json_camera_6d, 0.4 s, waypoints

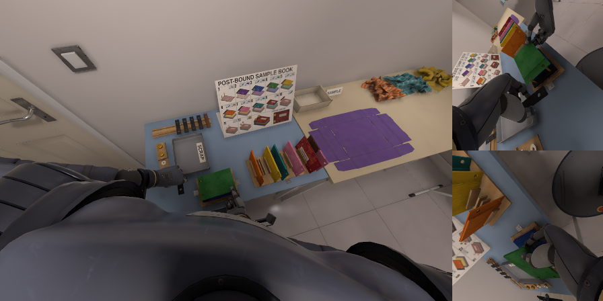R 26 165 650, -34 -78 52, 19 48 85, 0, tips 15 39 124, 21 55 125, 7 54 125, -10 40 62, -21 38 54. L -199 137 646, -5 29 95, -97 23 -12, 10, tips 15 -29 124, 15 -64 126, 7 -44 67, -10 -41 60, -21 -40 54. Base. Head 13 63. Camera 735, 0 -45 -89
{"right": {"position": [0.026, 0.165, 0.650], "rotation": [0.920, -0.392, 0.014, 0.193, 0.482, 0.854], "gripper": 0.000, "thumb": [0.015, 0.039, 0.124], "index": [0.021, 0.055, 0.125], "middle": [0.007, 0.054, 0.125], "ring": [-0.010, 0.040, 0.062], "little": [-0.021, 0.038, 0.054]}, "left": {"position": [-0.199, 0.137, 0.646], "rotation": [0.256, 0.927, -0.274, -0.966, 0.232, -0.118], "gripper": 0.010, "thumb": [0.015, -0.029, 0.124], "index": [0.015, -0.064, 0.126], "middle": [0.007, -0.044, 0.067], "ring": [-0.010, -0.041, 0.060], "little": [-0.021, -0.040, 0.054]}, "base": [0.000, 0.000, 0.000], "head": [0.234, 1.100]}

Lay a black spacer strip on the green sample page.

{"right": {"position": [0.027, 0.168, 0.656], "rotation": [0.914, -0.407, -0.008, 0.227, 0.494, 0.840], "gripper": 0.000, "thumb": [0.019, 0.071, 0.109], "index": [0.020, 0.039, 0.118], "middle": [0.005, 0.037, 0.116], "ring": [-0.010, 0.040, 0.063], "little": [-0.020, 0.038, 0.054]}, "left": {"position": [-0.199, 0.137, 0.645], "rotation": [0.256, 0.927, -0.274, -0.966, 0.232, -0.118], "gripper": 0.000, "thumb": [0.016, -0.035, 0.123], "index": [0.016, -0.059, 0.124], "middle": [0.007, -0.044, 0.067], "ring": [-0.010, -0.041, 0.060], "little": [-0.021, -0.040, 0.054]}, "base": [0.000, 0.000, 0.000], "head": [0.233, 1.100]}
